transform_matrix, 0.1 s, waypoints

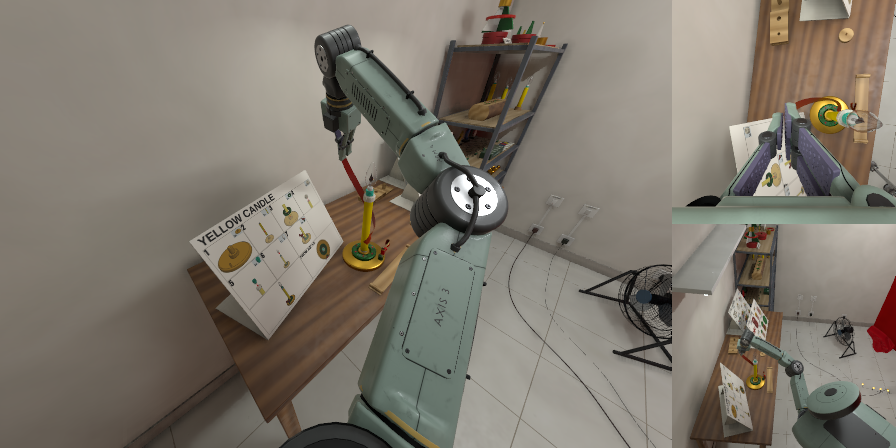R 882 -22 1135, 43 -7 -90, -63 -74 -24, 1. Base. Camera 243 0 1343, 81 0 -59, 0 -100 0
matrix: 0.651 -0.626 0.429 0.882 -0.667 -0.742 -0.071 -0.022 0.363 -0.240 -0.901 1.135; gripper: 0.001
base: 0.000 0.000 0.000

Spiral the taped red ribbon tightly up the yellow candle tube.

matrix: 0.748 -0.518 0.415 0.867 -0.543 -0.837 -0.066 -0.006 0.381 -0.176 -0.908 1.130; gripper: 0.000
